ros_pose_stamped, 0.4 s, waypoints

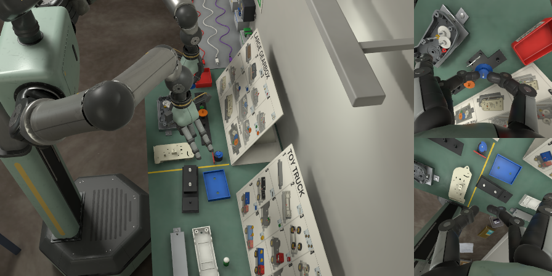R 456 -160 221, 3 -3 -100, 51 -86 4, 14, tips 0 -16 145, 23 102 130, 0 15 146, -23 102 129. L 497 172 95, -3 -4 -100, 71 71 -5, 11, tips 0 16 129, 23 -91 138, 0 -13 131, -23 -90 138. Base. Camera 445 -957 1251, 6 60 -80, 99 -10 0
right_pose: {position: {x: 0.4564, y: -0.1599, z: 0.2210}, orientation: {x: 0.964, y: 0.264, z: 0.009, w: 0.018}}
right_gripper: {position: 0.0136}
right_thumb: {thumb_x: 0.0000, thumb_y: -0.0164, thumb_z: 0.1448}
right_index: {index_x: 0.0230, index_y: 0.1023, index_z: 0.1295}
right_middle: {middle_x: 0.0000, middle_y: 0.0149, middle_z: 0.1464}
right_ring: {ring_x: -0.0230, ring_y: 0.1022, ring_z: 0.1292}
left_pose: {position: {x: 0.4973, y: 0.1722, z: 0.0951}, orientation: {x: -0.382, y: -0.924, z: 0.025, w: 0.007}}
left_gripper: {position: 0.0111}
left_thumb: {thumb_x: 0.0000, thumb_y: 0.0161, thumb_z: 0.1292}
left_index: {index_x: 0.0230, index_y: -0.0913, index_z: 0.1379}
left_middle: {middle_x: 0.0000, middle_y: -0.0128, middle_z: 0.1308}
left_ring: {ring_x: -0.0230, ring_y: -0.0902, ring_z: 0.1383}
base: {forward: 0.0000, left: 0.0000, turn_left: 0.000}

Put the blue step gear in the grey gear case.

right_pose: {position: {x: 0.4598, y: -0.1490, z: 0.2143}, orientation: {x: 0.905, y: 0.425, z: 0.010, w: 0.016}}
right_gripper: {position: 0.0139}
right_thumb: {thumb_x: 0.0000, thumb_y: -0.0159, thumb_z: 0.1444}
right_index: {index_x: 0.0230, index_y: 0.1019, index_z: 0.1298}
right_middle: {middle_x: 0.0000, middle_y: 0.0147, middle_z: 0.1461}
right_ring: {ring_x: -0.0230, ring_y: 0.1023, ring_z: 0.1291}
left_pose: {position: {x: 0.4213, y: 0.1212, z: 0.0956}, orientation: {x: -0.400, y: -0.916, z: 0.025, w: 0.012}}
left_gripper: {position: 0.0000}
left_thumb: {thumb_x: 0.0000, thumb_y: 0.0137, thumb_z: 0.1281}
left_index: {index_x: 0.0230, index_y: -0.0911, index_z: 0.1381}
left_middle: {middle_x: 0.0000, middle_y: -0.0097, middle_z: 0.1290}
left_ring: {ring_x: -0.0230, ring_y: -0.0904, ring_z: 0.1381}
base: {forward: 0.0000, left: 0.0001, turn_left: 0.000}
